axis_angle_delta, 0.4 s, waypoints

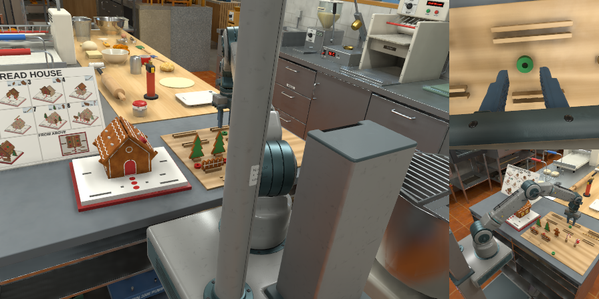R 659 -269 56, 0 1 -100, 1 -100 -1, 38. Base. Camera -429 406 603, 75 -47 -46, -50 -87 8

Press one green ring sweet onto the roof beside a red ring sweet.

position: 0.1 0.0 -0.7; rotation: -0.42 -0.91 -0.04 0.4
base: 0.0 0.0 0.0
